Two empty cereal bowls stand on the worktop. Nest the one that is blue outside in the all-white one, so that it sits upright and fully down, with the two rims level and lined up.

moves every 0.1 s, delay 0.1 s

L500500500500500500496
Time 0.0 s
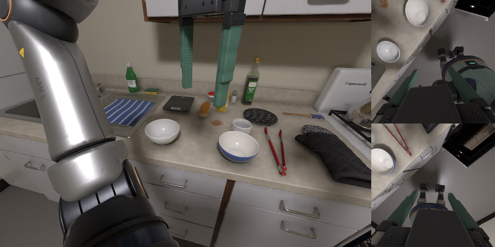C534 R575535276500600500552500415080e559495209 L503525305500600500553500415080e440499315

L502505505500497499500
L505514514499492498494
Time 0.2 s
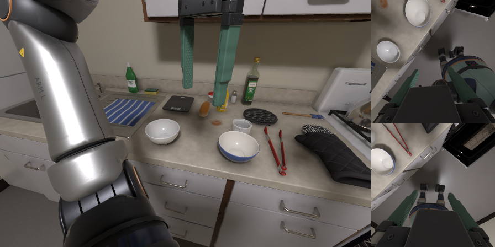C534 R575535276500600500552500415080e559495209 L503525305500600500553500415076e440499315

L508522522498487497500
L510527527497484495494
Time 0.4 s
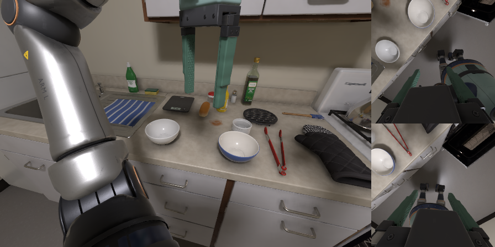C534 R574535276500600500552500415080e559495209 L505530310503600499562497422070e439502318

L511530530497483495500
L511529530498483495494
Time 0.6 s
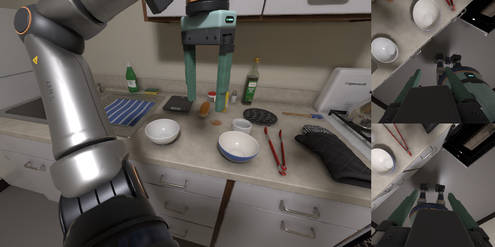C534 R574535276500600500552500415080e559495209 L506535315506600497569494428064e438504320

L511531531498483495500
L511532532498483495494
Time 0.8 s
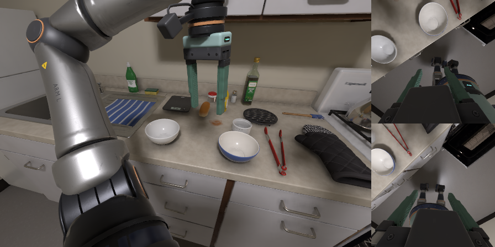C534 R574535276500600500552500415080e559495209 L509543323511599496579489440058e436510325

L513535534498483495500
L514537533498483495494
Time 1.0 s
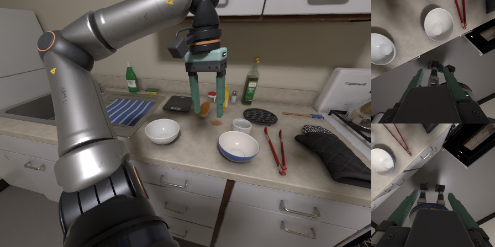C534 R575535276500600500552500415080e559495209 L512551331515599496586485452052e436515328

L513536530498483495500
L512535527498482495494
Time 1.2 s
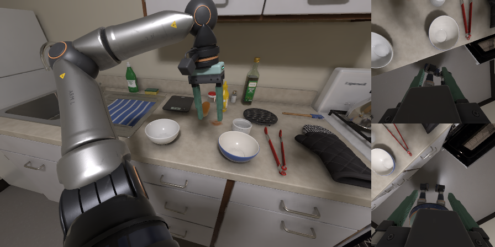C534 R574535276500600500552500415080e559495209 L515559338519598497591481463046e435520331

L512534524497482495500
L512532519498483495500
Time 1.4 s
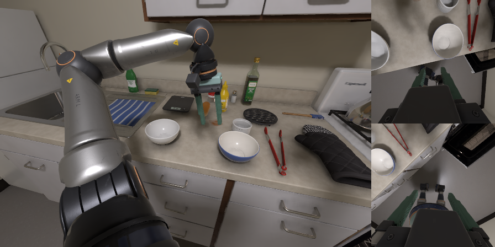C534 R574535276500600500552500415080e559495209 L517567343523597497594477477040e435524333

L512532515498484495500
L513534513498485496500
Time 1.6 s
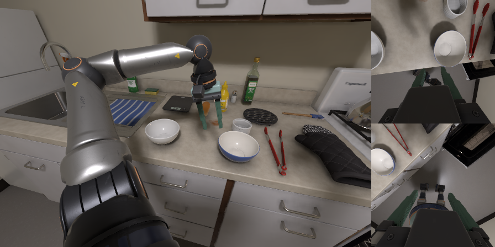C534 R575535276500600500552500415080e559495209 L520574347527596499596473489040e435528335

L511531509498488497500
L508524504499491497500
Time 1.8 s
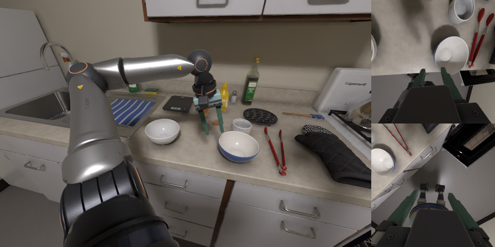C534 R575535276500600500552500415080e559495209 L523581349529596499596471498040e435530336

L505513502500495498500
L502505500500498499500
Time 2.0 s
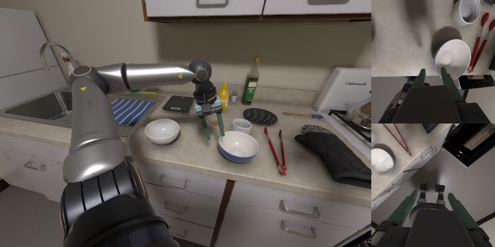C534 R575535276500600500552500415080e559495209 L524585349531595501595469503040e435532337

hold
hold
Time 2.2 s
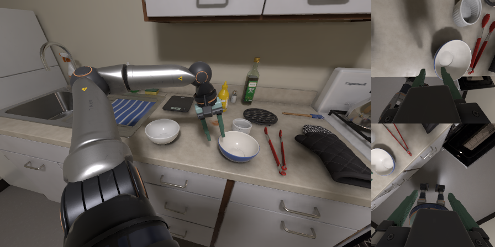C534 R574535276500600500552500415080e559495209 L524585349531595501595469503040e435532337

L500501500500500500496
L505508500
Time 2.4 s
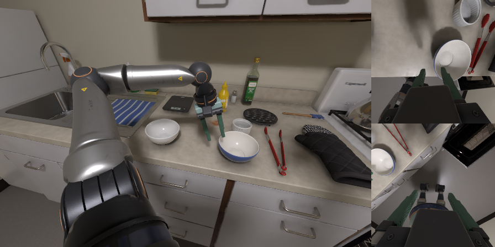C534 R575535276500600500552500415080e559495209 L524585349531595501595469503040e435532337

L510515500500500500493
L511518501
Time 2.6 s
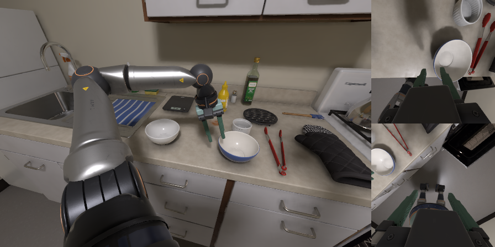C534 R574535276500600500552500415080e559495209 L526588349531595501595469503029e437530337

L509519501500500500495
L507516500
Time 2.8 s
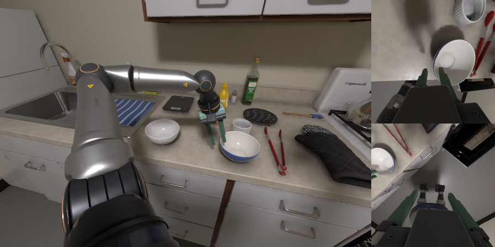C534 R574535276500600500552500415080e559495209 L528591349531595501595469503025e438530338

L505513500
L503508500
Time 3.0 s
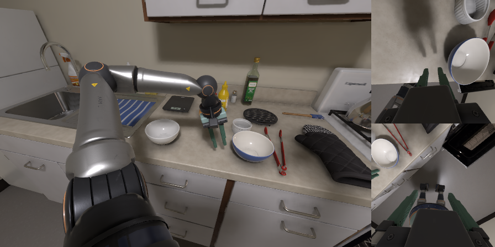C534 R574535276500600500552500415080e559495209 L529595349531595501595469503024e441529339

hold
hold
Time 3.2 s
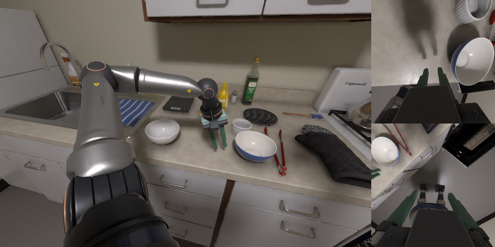C534 R574535276500600500552500415080e559495209 L530596350531595501595469503024e441529339

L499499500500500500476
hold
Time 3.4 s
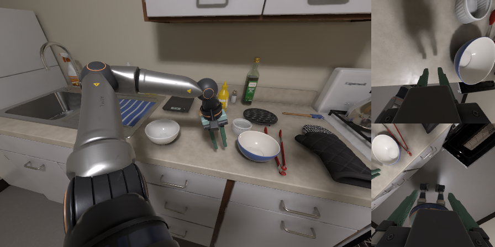C534 R574535276500600500552500415080e559495209 L530596350531595501595469503024e441529339

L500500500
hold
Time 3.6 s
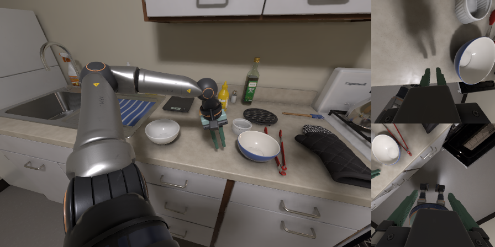C534 R574535276500600500552500415080e559495209 L529596349531595501595469503006e441529339

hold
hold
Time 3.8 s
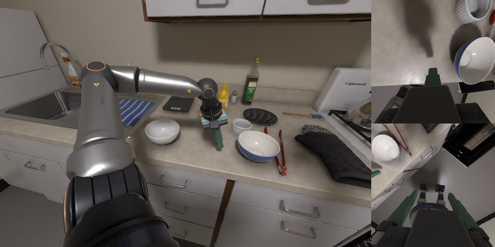C534 R574535276500600500552500415080e559495209 L530596350531595501595469503000e441529339

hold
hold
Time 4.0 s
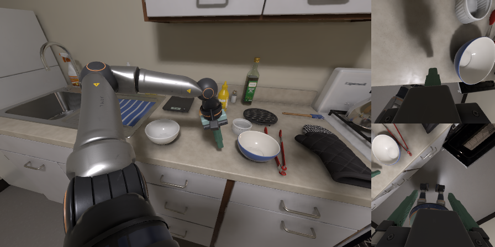C534 R575535276500600500552500415080e559495209 L530596350531595501595469503000e441529339

L505490500501500500534
L511481501
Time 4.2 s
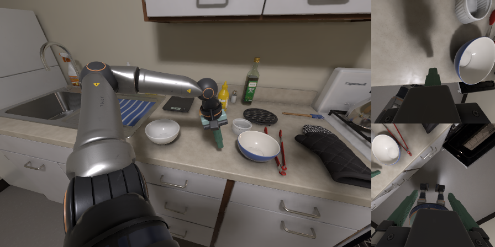C534 R575535276500600500552500415080e559495209 L530594350531595501595469503001e442528338

L521479501
L529483501
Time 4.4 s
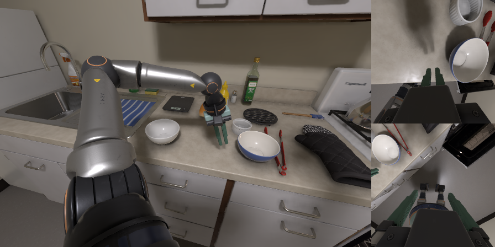C534 R575535276500600500552500415080e559495209 L533590350531595502595469503015e443526338

L531494501
L528503501
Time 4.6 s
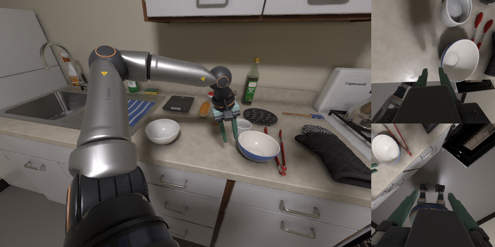C534 R574535276500600500552500415080e559495209 L540587350530595502595470503033e450520338

L521511501500499499495
L513516500500499499492
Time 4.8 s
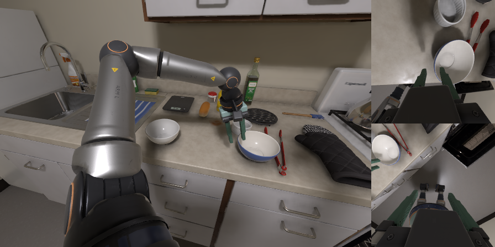C534 R574535276500600500552500415080e559495209 L545589350530595502595470503034e457518338

L507517500
L505514500
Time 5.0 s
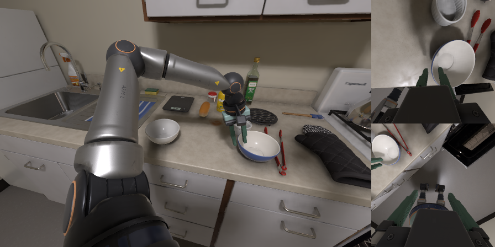C534 R574535276500600500552500415080e559495209 L548593350531595502595469504026e461518339

L502508500
hold
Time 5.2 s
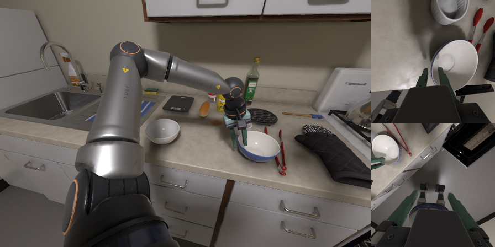C534 R574535276500600500552500415080e559495209 L549595350531595502595469504026e462518339

L500500500
L500500500500500500474
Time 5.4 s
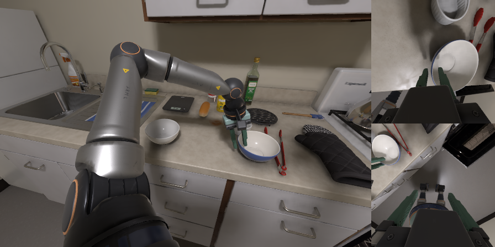C534 R574535276500600500552500415080e559495209 L549595350531595502595469504026e462518339

hold
hold
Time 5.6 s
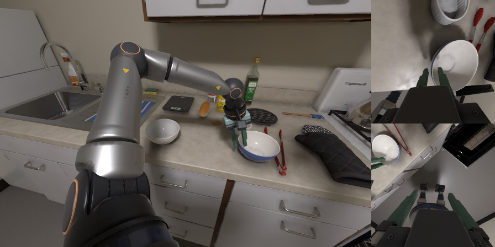C534 R574535276500600500552500415080e559495209 L549596350531595502595469504015e462518339

hold
hold
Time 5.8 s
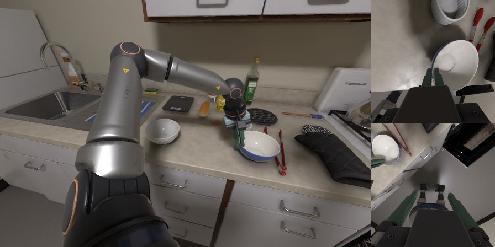C534 R575535276500600500552500415080e559495209 L549596350531595502595469504003e462518339

hold
hold
